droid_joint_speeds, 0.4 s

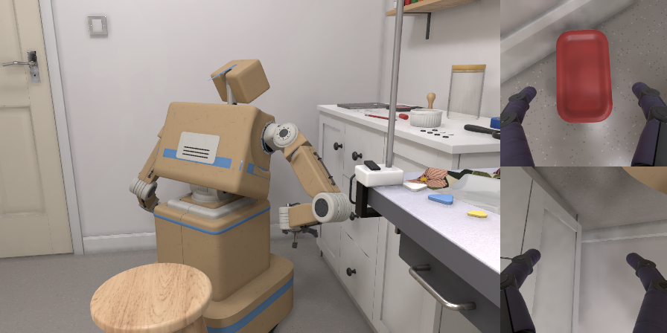R joints -14 52 -59 132 49 -17 -82, 274 -230 317, 75 27 -60, -34 94 0, 107, tips 0 -62 146, 0 62 147. L joints -13 12 33 81 -29 -16 108, 235 508 127, 51 13 -85, 25 -97 1, 120, tips 0 69 146, 0 -68 147. Torso joints 33. Camera -1030 -978 979, 77 59 -24, 61 -79 -2

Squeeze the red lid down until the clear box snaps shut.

[0.00, 0.00, 0.00, 0.00, 0.00, 0.00, 0.00, 0.15, 0.000, 0.000, 0.000, 0.000, 0.000, 0.000, 0.36, 0.08, -0.15, -0.65, 0.17, 0.24, -0.24, 0.21, 0.000, -0.017, 0.003, 0.000, 0.030, 0.005, 0.000]
